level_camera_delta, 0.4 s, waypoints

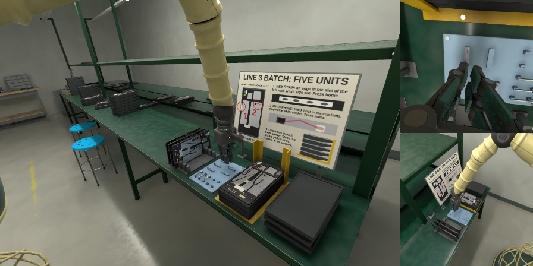R 75 445 710, 2 100 10, -88 6 -48, 8. Camera 503, -4 41 91, 100 9 0

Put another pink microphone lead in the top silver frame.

R493521508502470499501
